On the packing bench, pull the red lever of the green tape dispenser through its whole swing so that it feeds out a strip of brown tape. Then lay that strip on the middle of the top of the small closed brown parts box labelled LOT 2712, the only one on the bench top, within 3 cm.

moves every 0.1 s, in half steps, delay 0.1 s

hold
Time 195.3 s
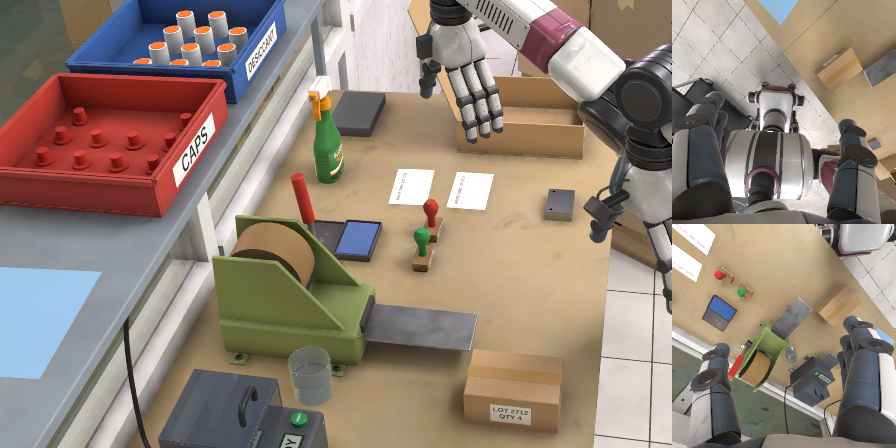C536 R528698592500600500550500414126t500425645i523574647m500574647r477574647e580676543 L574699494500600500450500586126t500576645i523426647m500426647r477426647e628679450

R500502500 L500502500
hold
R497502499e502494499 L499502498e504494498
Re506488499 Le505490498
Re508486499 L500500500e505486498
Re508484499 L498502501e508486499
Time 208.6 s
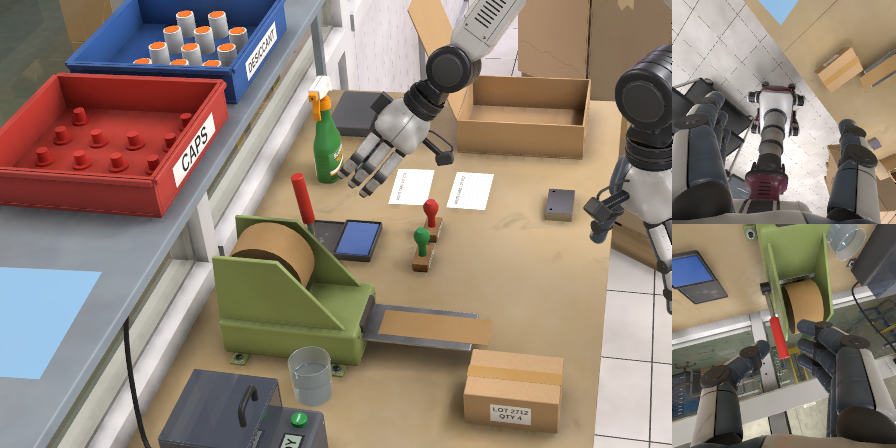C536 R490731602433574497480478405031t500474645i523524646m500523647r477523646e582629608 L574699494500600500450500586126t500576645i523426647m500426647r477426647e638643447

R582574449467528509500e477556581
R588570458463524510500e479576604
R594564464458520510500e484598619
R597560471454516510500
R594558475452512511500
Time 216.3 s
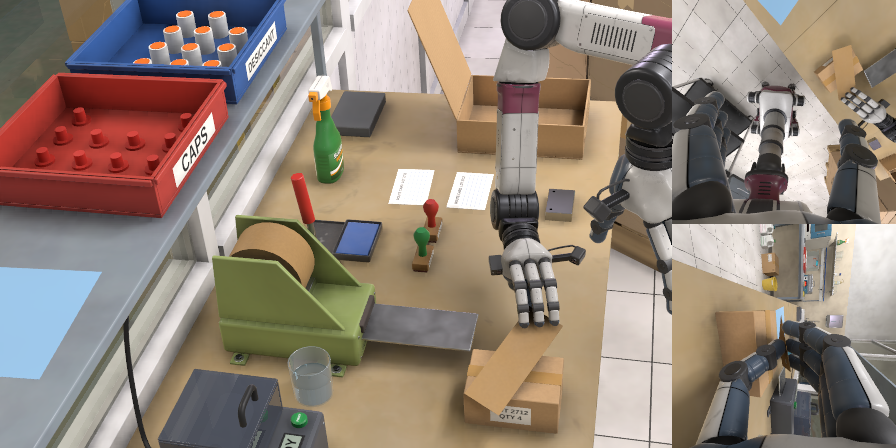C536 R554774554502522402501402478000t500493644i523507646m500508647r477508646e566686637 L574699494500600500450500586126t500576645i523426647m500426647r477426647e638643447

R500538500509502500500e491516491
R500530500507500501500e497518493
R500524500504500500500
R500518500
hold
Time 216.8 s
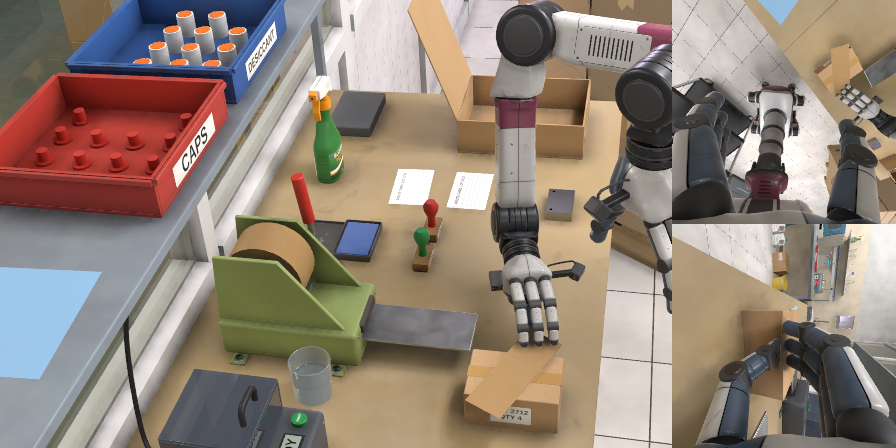C536 R554783554502527404501404473000t500493644i523507646m500508647r477508646e564691634 L574699494500600500450500586126t500576645i523426647m500426647r477426647e638643447

hold
hold
R500504500t500503499i500498499m500498499r500498499
R500506500t500499500i500500501m500499500r500499500
Rt500498500i500501500m500502500r500502500
Rt500497500i500502500m500503500r500503500
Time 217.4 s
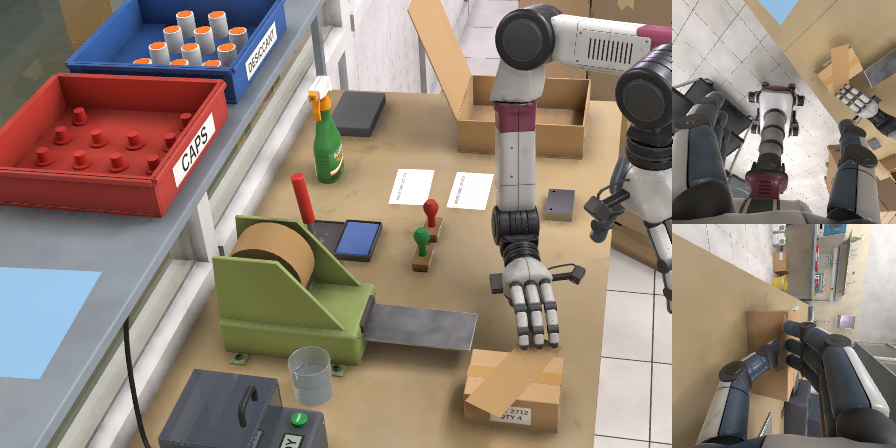C536 R554784554502527404501404473000t500492645i523508647m500509647r477509646e563692633 L574699494500600500450500586126t500576645i523426647m500426647r477426647e638643447

Rt500496500i500503499m500503500r500504500
R501502502t500491500i500507499m500507499r500508500
R503500512t500484500i500516499m500515499r500515500
R507498525t500477500i500521500m500520500r500521500
R515496542t500479500i500519500m500519500r500518500
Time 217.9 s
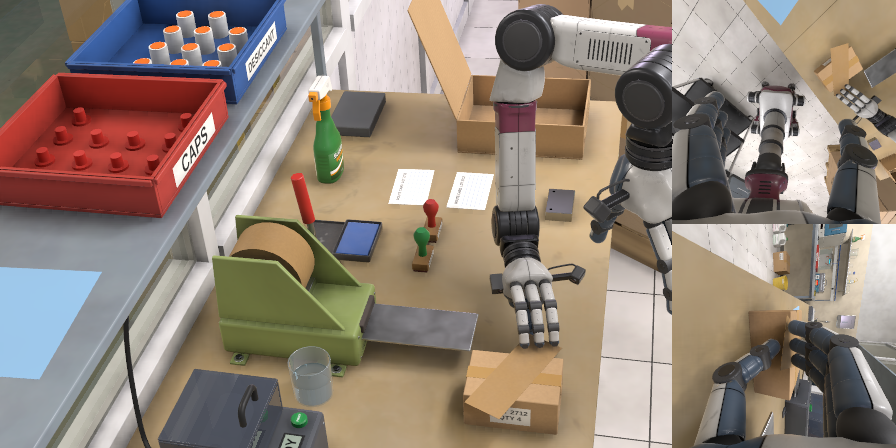C536 R555784555502528404501404472015t500484645i523516646m500516646r477517647e563692633 L574699494500600500450500586126t500576645i523426647m500426647r477426647e638643447

R519492555r500512500
R518470558i500506500
R517448552m500503500e538450544
R515438537
R511438524
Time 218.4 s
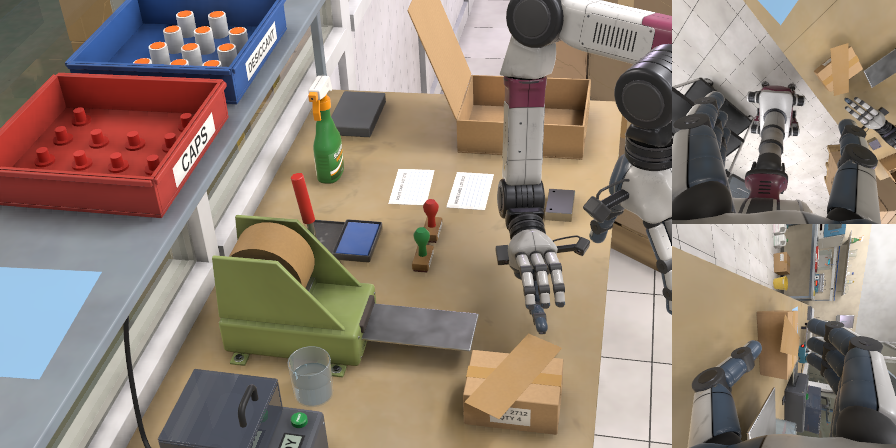C536 R559778569502528404501404472053t500464645i523535646m500535646r477535647e570685643 L574699494500600500450500586126t500576645i523426647m500426647r477426647e638643447

R505446515
R503456512
R503474507
hold
hold
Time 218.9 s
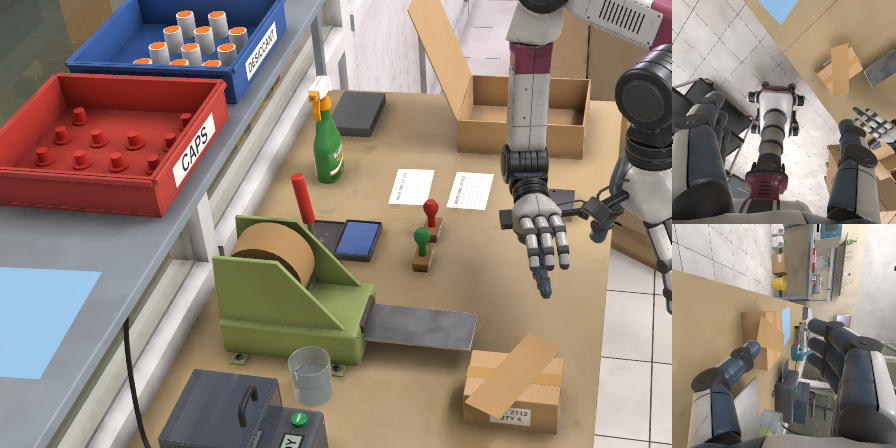C536 R561766573502528404501404472055t500463645i523535646m500535647r477535647e572672641 L574699494500600500450500586126t500576645i523426647m500426647r477426647e638643447

hold
hold
hold
hold
hold
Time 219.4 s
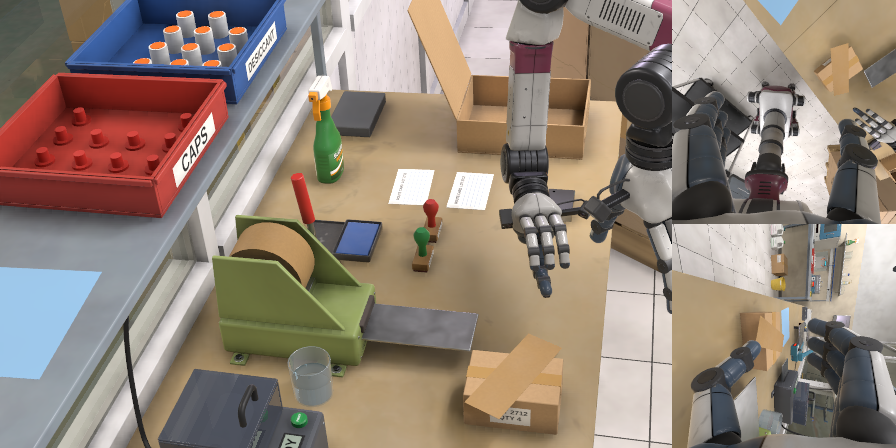C536 R561766573502528404501404472055t500463645i523535646m500535647r477535647e572672641 L574699494500600500450500586126t500576645i523426647m500426647r477426647e638643447

hold
hold
hold
hold
hold
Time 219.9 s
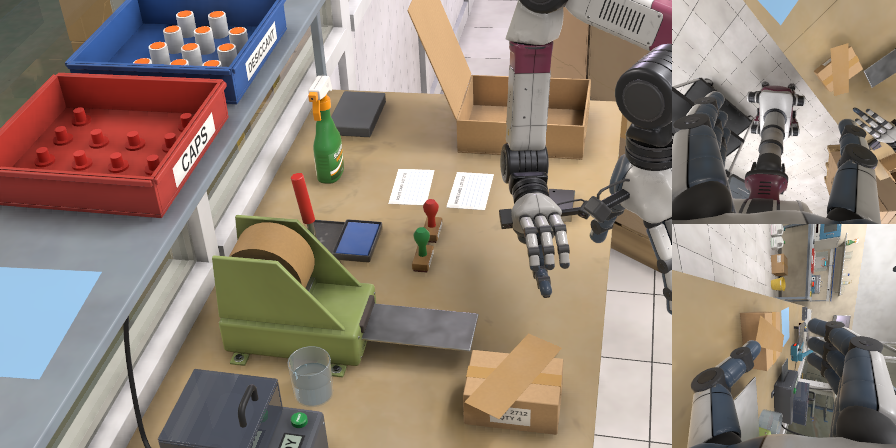C536 R561766573502528404501404472055t500463645i523535646m500535647r477535647e572672641 L574699494500600500450500586126t500576645i523426647m500426647r477426647e638643447

done
